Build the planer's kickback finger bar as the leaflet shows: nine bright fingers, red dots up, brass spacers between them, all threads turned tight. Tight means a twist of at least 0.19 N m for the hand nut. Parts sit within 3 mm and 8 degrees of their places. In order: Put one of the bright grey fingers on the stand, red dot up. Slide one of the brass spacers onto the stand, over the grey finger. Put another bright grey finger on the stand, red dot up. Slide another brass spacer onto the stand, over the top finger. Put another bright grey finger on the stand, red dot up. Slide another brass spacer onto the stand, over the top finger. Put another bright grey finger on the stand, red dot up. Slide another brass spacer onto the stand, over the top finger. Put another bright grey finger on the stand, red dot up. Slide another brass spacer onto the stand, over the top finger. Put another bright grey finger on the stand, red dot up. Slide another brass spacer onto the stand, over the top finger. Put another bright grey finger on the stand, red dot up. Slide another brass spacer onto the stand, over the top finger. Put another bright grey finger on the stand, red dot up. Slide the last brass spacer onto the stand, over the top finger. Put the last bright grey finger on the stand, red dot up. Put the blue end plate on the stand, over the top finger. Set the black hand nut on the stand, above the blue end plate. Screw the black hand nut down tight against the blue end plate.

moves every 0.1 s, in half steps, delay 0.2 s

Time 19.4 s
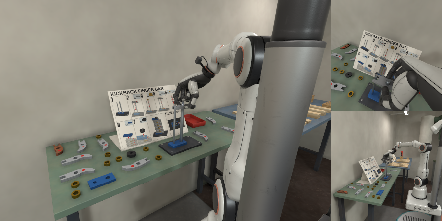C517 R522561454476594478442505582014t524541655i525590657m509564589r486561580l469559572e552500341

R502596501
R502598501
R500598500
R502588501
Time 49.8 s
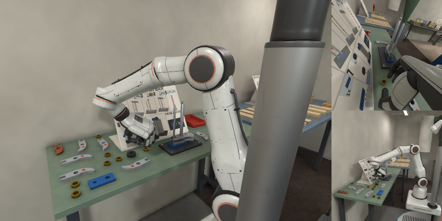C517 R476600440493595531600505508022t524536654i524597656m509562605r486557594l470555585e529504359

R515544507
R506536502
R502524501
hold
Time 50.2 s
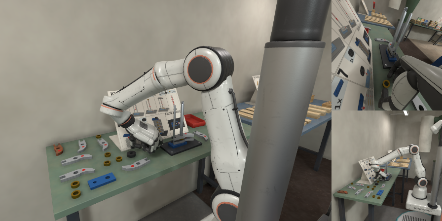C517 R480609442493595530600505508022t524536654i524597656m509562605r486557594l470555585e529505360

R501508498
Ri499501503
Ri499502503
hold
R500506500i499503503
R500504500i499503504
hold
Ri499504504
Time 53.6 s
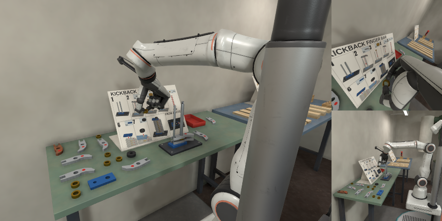C517 R480559442472595511552506585009t524544654i526586656m509564589r486560580l469559572e560501336

R536442511501452503500
R544452514501458503500
R551464518501462503500
R562470522502466501500
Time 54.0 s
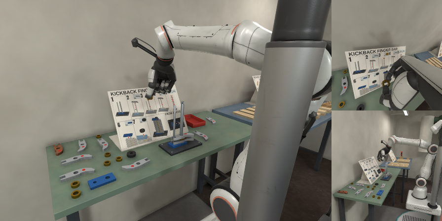C517 R487545444469595498515506599009t524544655i526586656m509564589r485561580l469559572e563502328

R576478524502468501500
R590490526502472501500
R603502533502476501500
R609510532502482501500
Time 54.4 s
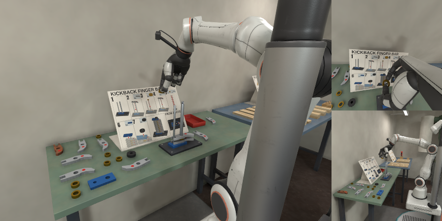C517 R501539448470595491489506599009t524544655i526586656m509564589r485561580l469559572e558502325

R600516529500486500500
R573516521
R543510511499498497500
R518504504
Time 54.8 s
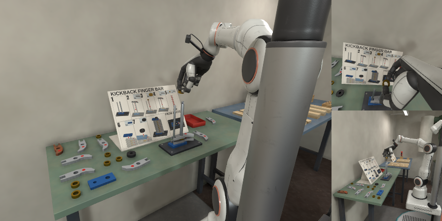C517 R523541455470595488476505597009t524544655i526586656m509564589r485561580l469559572e552501329

hold
R498500499501500498500t502515494i501487494r500501499
Rt502510496i500491496l500500499
R494508498495500496500t502508497i501493497
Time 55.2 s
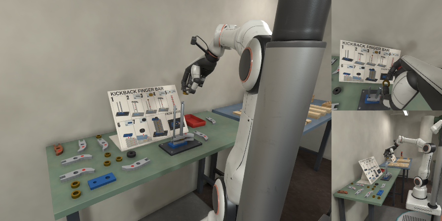C517 R526542456471595487475505597009t524544655i526586656m509564589r485561580l469559572e551501332

R484522499483500493500
R481534500481502494500l501500500
R489538501489502496500t501510496i501491496
R496534499496500499500t501512495i501490495
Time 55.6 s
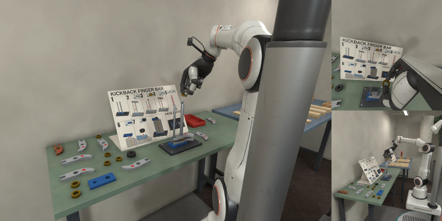C517 R524546455474595480476513596009t525544655i525586656m509564589r485561579l468559572e551500334

R501530498t501508497i501493497
R501528498
R500526500
R500530500
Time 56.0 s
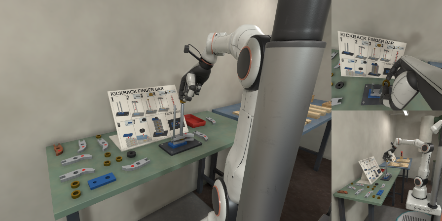C517 R524553455475594477476517596009t525544655i525586656m509564589r485561579l469559572e552500336

R500538500
R502556501
R502578501
R502596501
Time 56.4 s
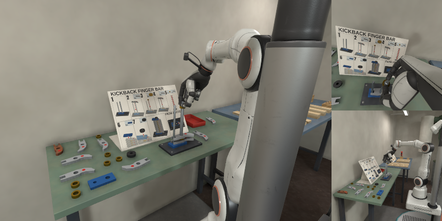C517 R523561455475594477476517596009t525544655i525586656m509564589r485561579l469559572e552500335

R502602501t501510496i502491496
R502598501t501512495i502490495
R502586501t501514494i502489494
R503568499t501515494i502487494
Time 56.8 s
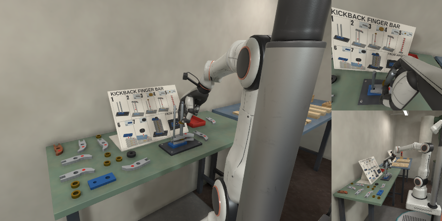C517 R523581455475594477476517596010t525544655i525586656m509564589r485561579l469559572e552500337

R503546499t501517492i502486493
R500524500
R500508500
Rt501515494i502488494
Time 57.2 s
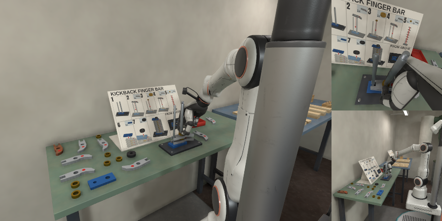C517 R524595455475594477476517596009t525544655i525586656m509564589r485561579l469559572e552500340

Rt501516493i502487493
Rt501517493i503486493
Rt500509497i501493497
R502500501t500499500i500499500
Ri500501500
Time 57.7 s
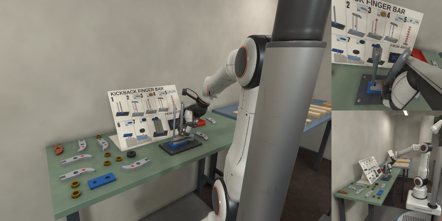C517 R524595455475594478476516596009t525544655i525586656m509564589r485561579l469559572e552500340

R504498501t500498500i500502500
Rt500498500i500503500
R503498499t500497500i500503500
R503486499t499492500i499509500m500498507r500498506l501498505
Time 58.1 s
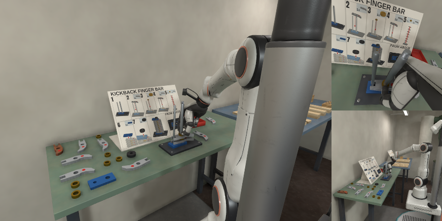C517 R524595455475594478476517596011t525543655i525587656m509564589r485561579l469559572e552500340

R504464499t497488504i497514503m500497510r500498505l500498504
R506432502t495486512i496516512m500498511r500497509l501497508
R504404501t497487518i498512520m500500508r500499506l501499504
R501382498t500487515i500509514m500501506r500500505
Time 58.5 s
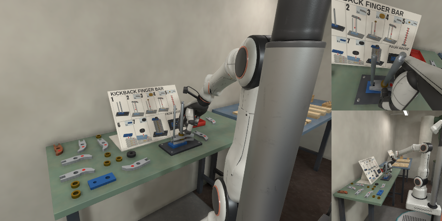C517 R525591455474594478477516596024t524534656i524597657m509562595r486559584l469558575e552500339

R501374498i501504506r500500503l501500502
R500368500i500506502r500500503
R500370500t502500501r500500503l500500502
R518402508t502499501r500499502l500500503
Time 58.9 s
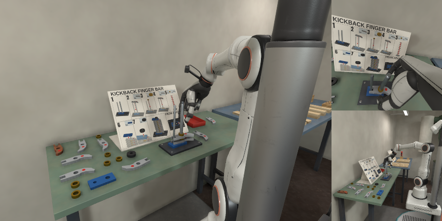C517 R525568455475594479477516596049t522517676i522612677m509562605r486558590l469556580e552500335

R555456524498496499500t499499500
R583516537497494501500
R590558541497492501500
R594580542499486497500t499500500
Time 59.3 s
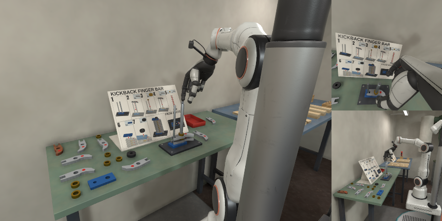C517 R531548458476595479476516596052t523516677i522617678m509562605r486557594l469556584e551500339

R594586542501480496500
R592586542504474495500
R588584540504468495500
R575586534504468495500
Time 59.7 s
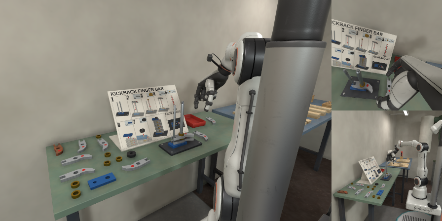C517 R551563467478594475466516593052t522515677i522617678m509562605r486557594l469556584e554500353

R555594526504476495500
R531586514502486494500
R515566505501494496500
R504536501
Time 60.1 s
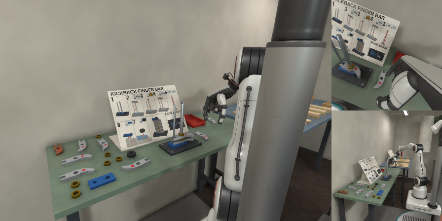C517 R567582474486595473447516583052t521515677i522617678m509562605r486557594l469556584e562505370

R499512497
hold
hold
hold
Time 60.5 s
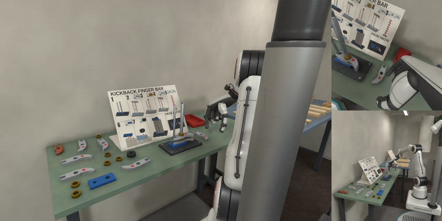C517 R569592475488596473444516582052t521515677i522617678m509562605r486557594l469556584e563506373

R480514496
R463528492
R461536490
R473536492
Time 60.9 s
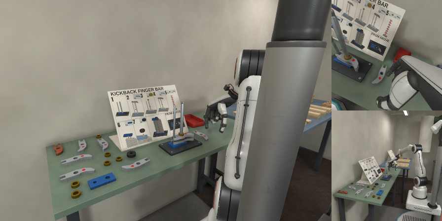C517 R568593475488596474445516582052t521515677i522617678m509562605r486557594l469556584e563506373

R485532495
R498524499
R517512512502500501500
R537504522
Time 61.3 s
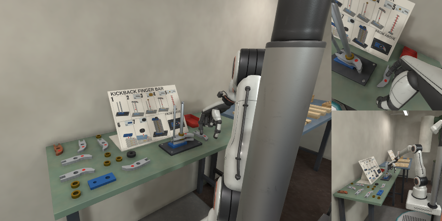C517 R562601473489596473445516582052t521515677i522617678m509562605r486557594l469556584e561505372

R549504530i499502500
R550504533
R549502532i498502500
R542502526
